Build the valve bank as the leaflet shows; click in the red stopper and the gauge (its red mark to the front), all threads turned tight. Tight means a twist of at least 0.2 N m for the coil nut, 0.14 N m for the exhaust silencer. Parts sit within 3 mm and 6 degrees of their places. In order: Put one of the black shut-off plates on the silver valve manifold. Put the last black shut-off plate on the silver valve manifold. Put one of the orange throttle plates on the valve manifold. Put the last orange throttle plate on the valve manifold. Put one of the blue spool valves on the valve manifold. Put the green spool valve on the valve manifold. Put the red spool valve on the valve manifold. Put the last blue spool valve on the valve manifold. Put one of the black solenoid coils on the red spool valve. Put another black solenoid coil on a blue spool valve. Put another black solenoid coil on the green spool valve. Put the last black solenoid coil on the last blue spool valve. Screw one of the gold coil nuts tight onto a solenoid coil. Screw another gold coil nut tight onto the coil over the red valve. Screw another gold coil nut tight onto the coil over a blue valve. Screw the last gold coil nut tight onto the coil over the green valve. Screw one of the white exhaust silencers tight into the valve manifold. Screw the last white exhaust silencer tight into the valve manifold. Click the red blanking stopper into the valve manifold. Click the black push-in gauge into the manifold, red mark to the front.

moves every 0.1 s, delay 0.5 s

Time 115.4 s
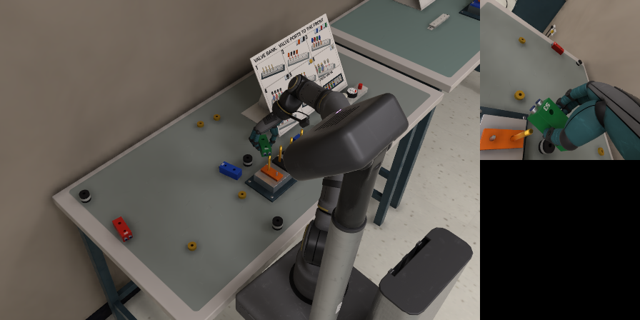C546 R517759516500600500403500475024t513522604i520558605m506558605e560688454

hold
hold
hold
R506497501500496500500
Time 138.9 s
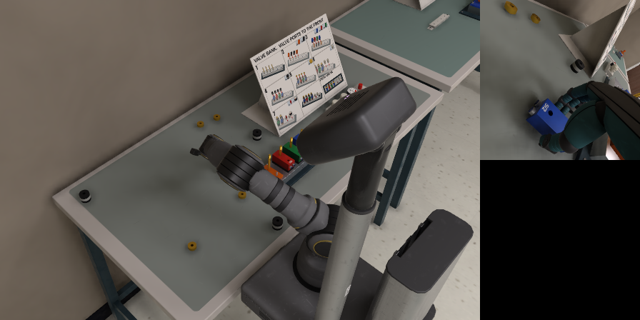C546 R490792520500600500552500585039t513514605i520565605m505565605e500701434

Rt503531486i498484495m499486493
R500498500500499500500t503532486i498481494m500482493
R500490502500498500500
R501481504500496500500
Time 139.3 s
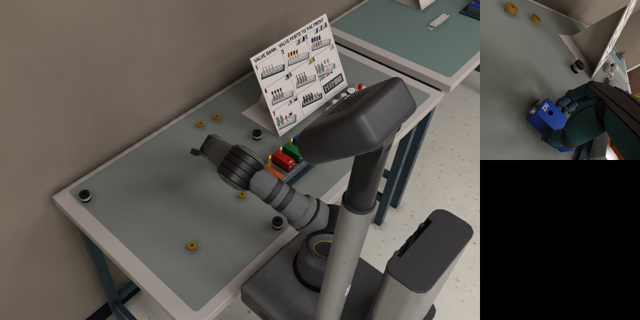C546 R490792520500600500551500586026t513521604i520560605m505559605e500701434

R501470508500489500500
R503463512500479500500
R503457517500468500500
R505455521500460500500
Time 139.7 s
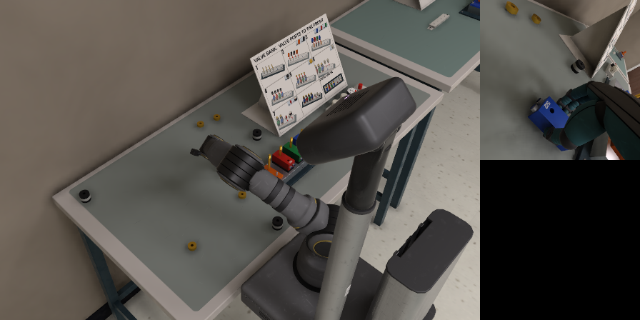C546 R490792520500600500551500586024t513523604i519559605m506559605e500701434

R506456521500455500500
R508458519500452500500
R509462515500452500500
R510465512501453501500t503531486i499483495m498484493
